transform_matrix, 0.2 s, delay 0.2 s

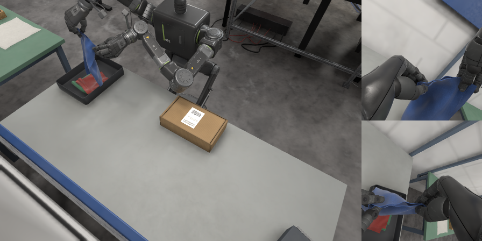R 523 -216 1233, -15 -30 -94, 92 -38 -3, 0, tips 15 39 125, 22 50 126, 2 48 126, -13 47 122, -28 49 109. L 516 -141 1182, 50 -81 -31, -86 -49 -11, 0, tips 14 -42 124, 20 -54 126, 3 -51 125, -12 -47 122, -28 -49 110. Base. Camera 1081 671 1883, -51 -31 -80, -55 83 3
right matrix: 0.350 0.925 -0.149 0.523 0.877 -0.380 -0.295 -0.216 -0.330 -0.028 -0.944 1.233; gripper: 0.000; thumb: 0.015 0.039 0.125; index: 0.022 0.050 0.126; middle: 0.002 0.048 0.126; ring: -0.013 0.047 0.122; little: -0.028 0.049 0.109
left matrix: 0.061 -0.863 0.502 0.516 -0.327 -0.492 -0.807 -0.141 0.943 -0.115 -0.312 1.182; gripper: 0.000; thumb: 0.014 -0.042 0.124; index: 0.020 -0.054 0.126; middle: 0.003 -0.051 0.125; ring: -0.012 -0.047 0.122; little: -0.028 -0.049 0.110
base: 0.000 0.000 0.000

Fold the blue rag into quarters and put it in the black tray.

right matrix: 0.248 0.965 -0.091 0.511 0.949 -0.261 -0.179 -0.241 -0.196 -0.042 -0.980 1.229; thumb: 0.019 0.072 0.108; index: 0.019 0.031 0.117; middle: 0.005 0.038 0.121
left matrix: 0.034 -0.930 0.365 0.506 -0.459 -0.339 -0.821 -0.155 0.888 -0.139 -0.438 1.186; thumb: 0.020 -0.075 0.107; index: 0.019 -0.033 0.117; middle: 0.005 -0.043 0.120; ring: -0.012 -0.048 0.122
